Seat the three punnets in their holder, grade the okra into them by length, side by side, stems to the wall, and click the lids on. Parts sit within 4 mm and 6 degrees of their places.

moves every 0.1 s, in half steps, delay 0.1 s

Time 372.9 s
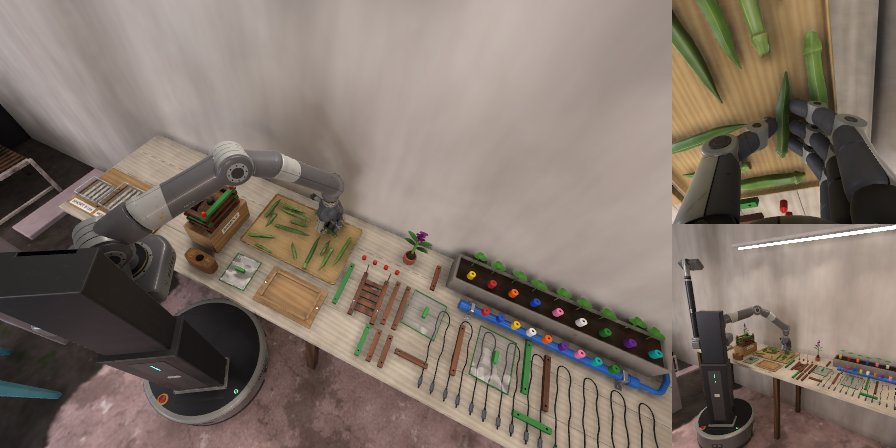C554 R511777443500600499569501572014t500479676i530515678m500517678r470517678e438652407

Ri500500499m500496500r500501500
R500504502t500502499i500499499m500501500r500499500
Rt500506498i500498499m500500499r500498499
Rt500508498i500496499m500499499r500496499
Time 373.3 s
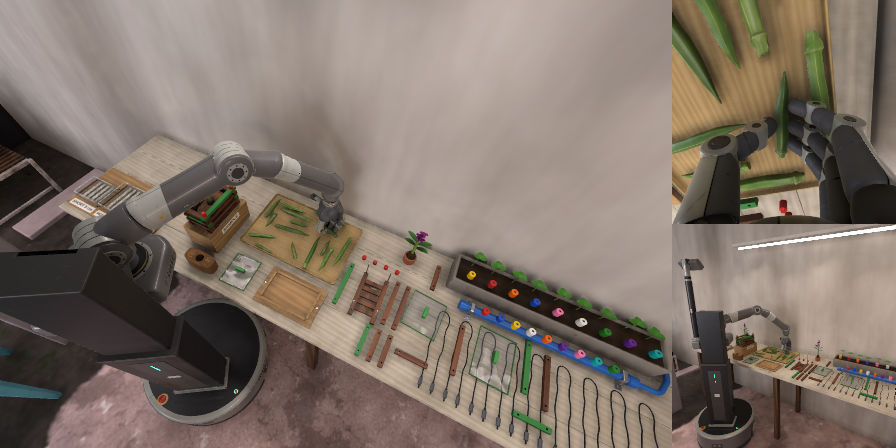C554 R511777443500600500569500572013t500479676i530514678m500515678r470516678e438652407

Rm500497499
hold
hold
R500486502
R498464502
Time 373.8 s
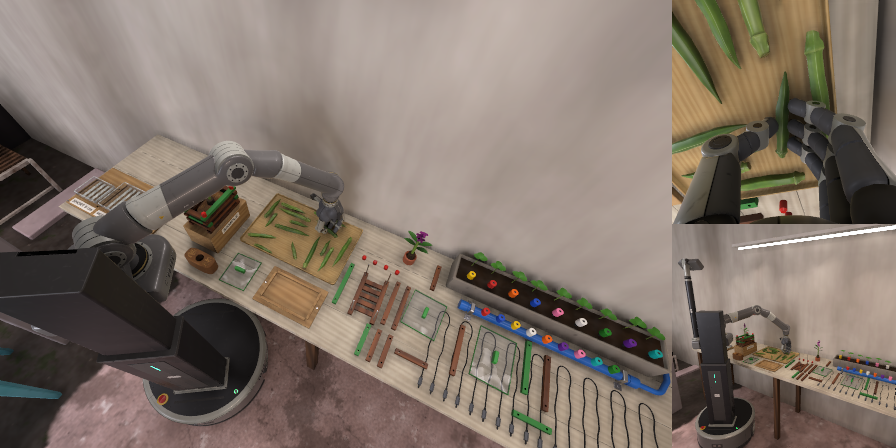C554 R511777443500600500569500572011t500480676i530514678m500515678r470516678e438652407

R488436508502498500500
R468424518500492500500
R436442538500484500500
R408470556500478500500
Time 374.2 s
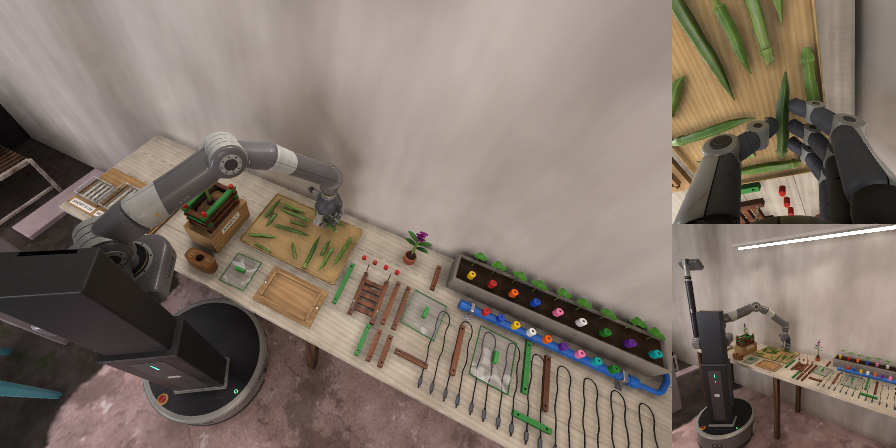C554 R506763446501600501566499575011t500481676i530514678m500515678r470516678e432638408

R396486564498474500500
R394492564498472500500
R392494564500474502500
R394494564500474502500
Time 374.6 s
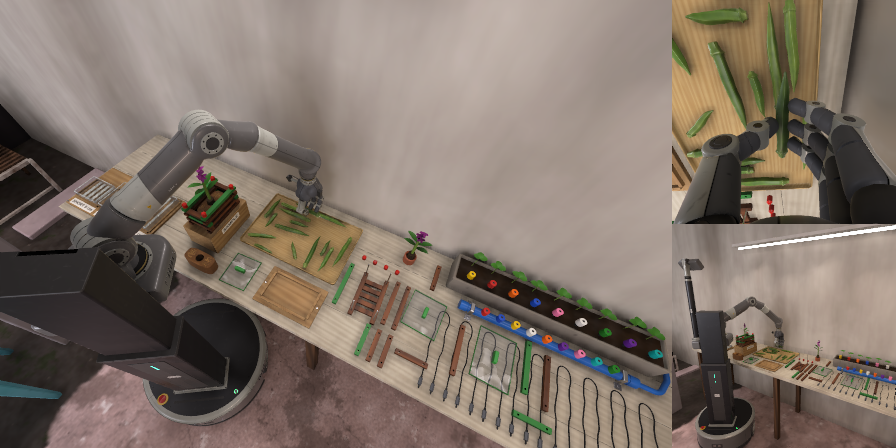C554 R486760458501600500552499586011t500481676i530514678m500515678r470516678e423630412

R394494564498474500500
R392496564498474502500
R392494562500474502500
R394494560500472500500
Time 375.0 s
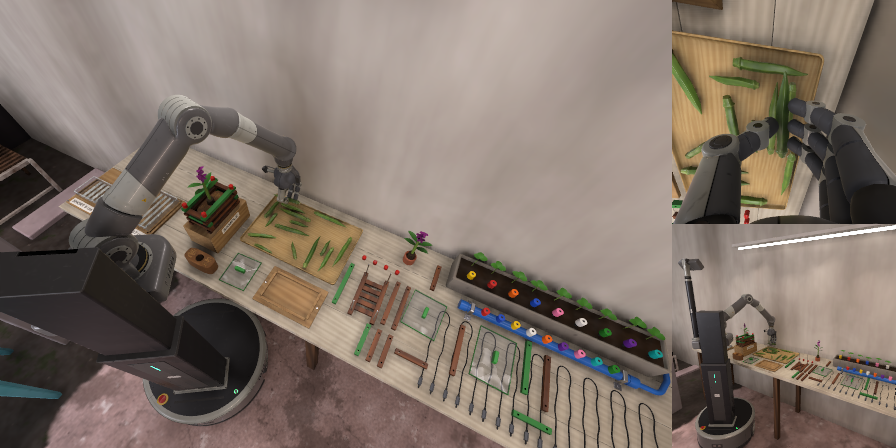C554 R459759474500600500531500595011t500481676i530514678m500515678r470516678e409624419

R392494560500472500500
R388496556500474502500
R388496552500474502500
R386496548500472500500
